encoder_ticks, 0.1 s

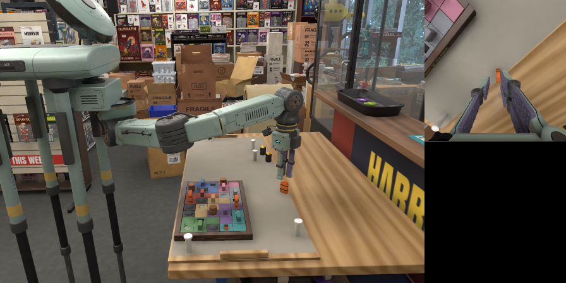R joints 55 100 -82 76 -82 100 -113, 798 -164 86, -1 1 -100, 70 71 0, 22. Torso joints 619. Base. Camera 564 -1132 550, 0 94 -34, 100 -1 -2
2668,3185,1115,2908,1118,3191,763,22,619,0,0,2048

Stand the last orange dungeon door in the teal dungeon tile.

2656,3183,1112,2894,1111,3184,739,22,619,0,0,2048
